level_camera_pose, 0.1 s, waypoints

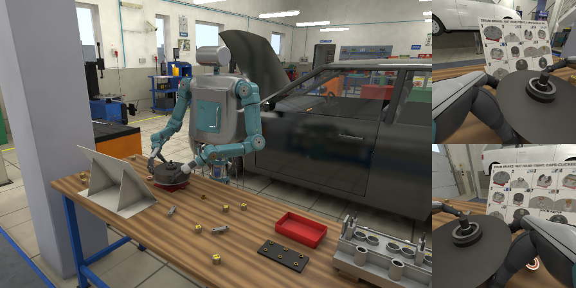R -317 633 1468, 52 75 -40, -61 0 -80, 96, tips 5 -20 118, 21 112 121, 6 107 126. L -197 634 1375, -52 75 41, 61 0 79, 96, tips 5 21 118, 21 -112 121, 7 -107 125. Base. Camera 715, 0 31 95, 100 -1 0
R421658617552575460439500420096t500500500i500500500m500500500 L451659594448575541561500579096t500500500i500500500m500500500 B500500500

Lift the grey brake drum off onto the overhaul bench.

R423658615553574459438500421096t526523508i506483506 L449659596448574541562500579096t526476508i506516506m499500500
